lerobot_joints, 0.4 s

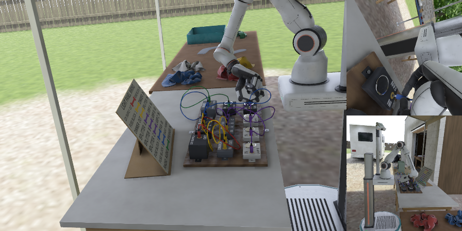R joints 25 30 125 -11 89 110, 321 -29 67, 6 61 -79, -100 9 0, 0, tips 24 52 155, 26 78 157, 9 64 89, -15 61 79, -31 60 72. Torso joints 586. Base. Camera 337 1661 687, 20 -91 -36, -98 -17 -11
{"j1.pos": 25.4, "j2.pos": 30.0, "j3.pos": 124.9, "j4.pos": -11.0, "j5.pos": 89.0, "j6.pos": 110.0, "grip.pos": 0, "thumb_x.pos": 23.8, "thumb_y.pos": 51.7, "thumb_z.pos": 154.9, "index_x.pos": 26.1, "index_y.pos": 77.6, "index_z.pos": 156.8, "middle_x.pos": 9.3, "middle_y.pos": 64.1, "middle_z.pos": 88.9, "ring_x.pos": -14.7, "ring_y.pos": 61.0, "ring_z.pos": 79.3, "little_x.pos": -31.3, "little_y.pos": 59.5, "little_z.pos": 71.7, "t1.pos": 586.1, "forward.pos": 0.0, "left.pos": 0.0, "turn_left.pos": 0.0}

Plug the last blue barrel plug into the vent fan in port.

{"j1.pos": 25.9, "j2.pos": 31.6, "j3.pos": 125.1, "j4.pos": -9.8, "j5.pos": 88.0, "j6.pos": 108.2, "grip.pos": 0, "thumb_x.pos": 24.2, "thumb_y.pos": 57.0, "thumb_z.pos": 152.8, "index_x.pos": 27.1, "index_y.pos": 72.4, "index_z.pos": 153.9, "middle_x.pos": 9.3, "middle_y.pos": 63.6, "middle_z.pos": 89.0, "ring_x.pos": -15.0, "ring_y.pos": 61.4, "ring_z.pos": 79.2, "little_x.pos": -30.2, "little_y.pos": 58.7, "little_z.pos": 72.5, "t1.pos": 586.1, "forward.pos": 0.0, "left.pos": -0.2, "turn_left.pos": 0.0}
